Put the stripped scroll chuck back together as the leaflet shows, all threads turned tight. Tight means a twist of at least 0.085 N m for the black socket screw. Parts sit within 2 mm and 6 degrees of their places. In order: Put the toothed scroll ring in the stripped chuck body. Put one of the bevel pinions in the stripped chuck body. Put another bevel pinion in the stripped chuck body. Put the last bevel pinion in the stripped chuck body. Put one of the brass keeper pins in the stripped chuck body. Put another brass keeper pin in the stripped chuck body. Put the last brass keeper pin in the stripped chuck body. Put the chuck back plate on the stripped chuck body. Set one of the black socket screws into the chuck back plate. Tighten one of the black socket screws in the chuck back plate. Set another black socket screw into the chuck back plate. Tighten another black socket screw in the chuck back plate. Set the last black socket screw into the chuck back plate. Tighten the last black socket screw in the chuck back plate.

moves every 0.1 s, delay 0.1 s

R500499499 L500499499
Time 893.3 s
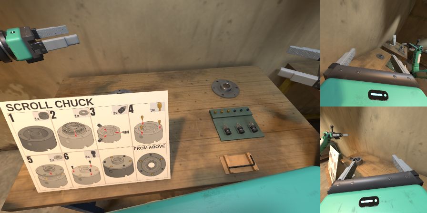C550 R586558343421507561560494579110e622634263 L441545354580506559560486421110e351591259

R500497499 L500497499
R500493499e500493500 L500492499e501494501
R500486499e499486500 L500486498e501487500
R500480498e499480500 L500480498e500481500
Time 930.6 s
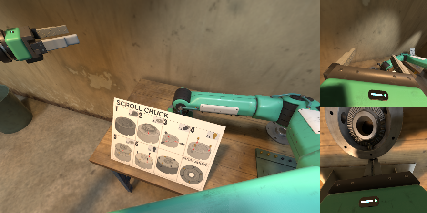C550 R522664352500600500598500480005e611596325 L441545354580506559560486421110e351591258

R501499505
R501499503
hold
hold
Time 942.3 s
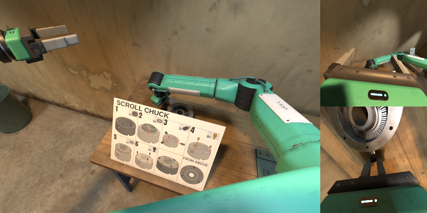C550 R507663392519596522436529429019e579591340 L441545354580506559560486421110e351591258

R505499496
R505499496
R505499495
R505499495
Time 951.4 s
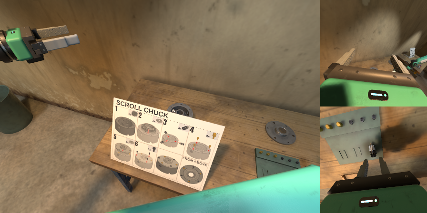C550 R640661287500600500595500470034e656528238 L441545354580507559560486421110e350591259

R500506499
R500510498
R499514498
R499514499
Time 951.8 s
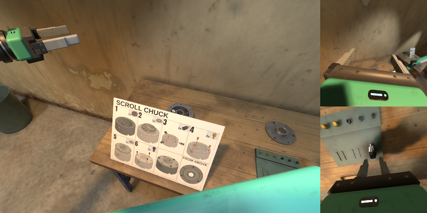C550 R640665287500600500595500470034e657530240 L441545354580507559560486421110e350591259

R500511499
R500507499
R499503499500500500466
R499500499
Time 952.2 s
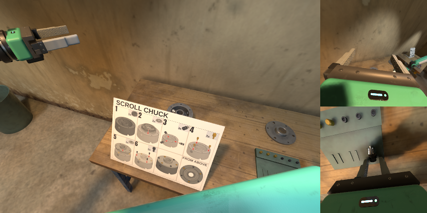C550 R640670287500600500595500470034e658534243 L441545354580507559560486421110e350591259

hold
hold
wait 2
R500497499
R500495499
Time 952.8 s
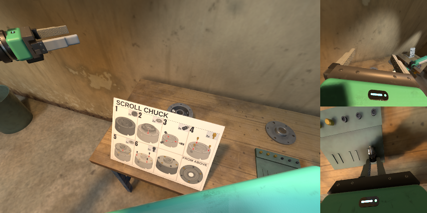C550 R640670287500600500595500470019e658534243 L441545354580507559560486421110e350591259

R499489500500499500500
R497482501501497500500
R494477505502493500500
R489476512503489500500
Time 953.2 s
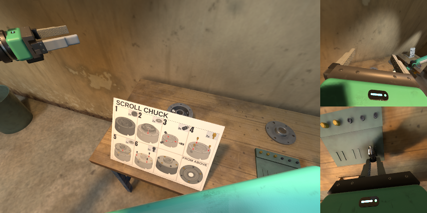C550 R639664287500600501596501473019e657531241 L441545354580507559560486421110e350591259

R483478519504485501500
R478483525504482501500
R476489529505481500500
R474492530505481500500
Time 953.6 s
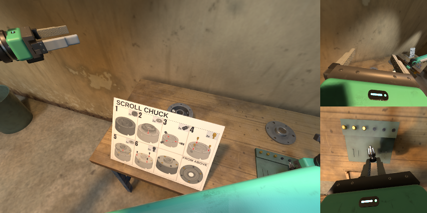C550 R631656297498600506600502496019e656528239 L441545355580507559560486421110e351591259

R474494531505482500500
R474496530506482500500
R474497530506481500500
R474497530506481499500
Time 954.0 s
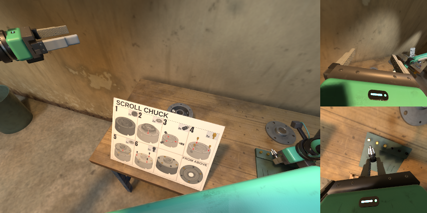C550 R620654310496599513597501523019e658534245 L441545354580507559560486421110e350591259

R474497531506482499500
R474497531506482498500
R474497530506481498500
R474497530506481498500
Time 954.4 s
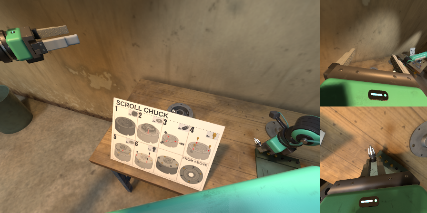C550 R609654324494598519587496549019e659542254 L441545354580507559560486421110e350591259

R474497531506482497500
R474497531507482497500
R474497531507482497500
R474497530507482497500
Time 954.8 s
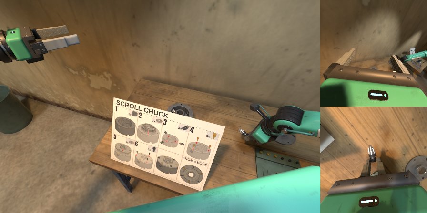C550 R600653335492597525573489568019e659552264 L441545354580507559560486421110e350591259

R474497530507482496500
R474497530507483496500
R474497531507483496500
R474497530507482496500
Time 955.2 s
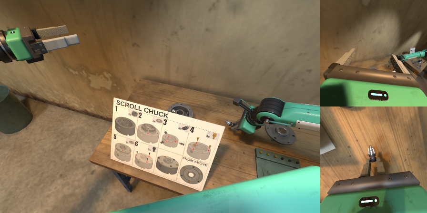C550 R587652351489594532549477584019e657562274 L441545354580507559560486421110e350591258

R474497530507482495500
R474498530507483495500
R474500530507483494500
R474501530508483494500
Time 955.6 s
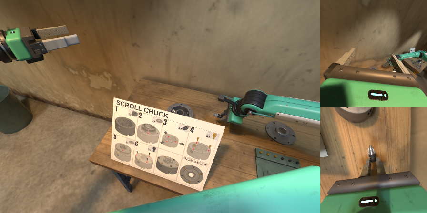C550 R576652364487592538524465591019e653571285 L441545354580507559560486421110e350591258

R473503529508483494500
R474506528507484494500
R475510527507484494500
R476514524508484493500
